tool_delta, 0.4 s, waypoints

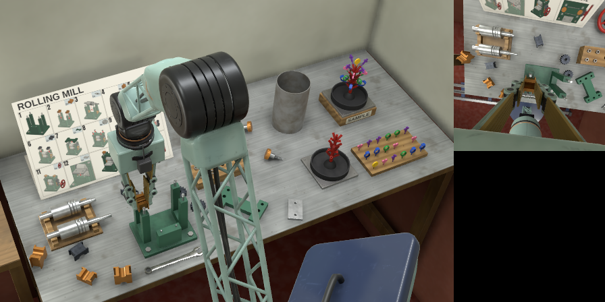R -167 1436 1121, 0 100 0, 89 0 45, 28. Base. Camera 1611, 3 74 67, 100 -4 0

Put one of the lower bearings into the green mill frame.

R500500548500499500472 B500500500
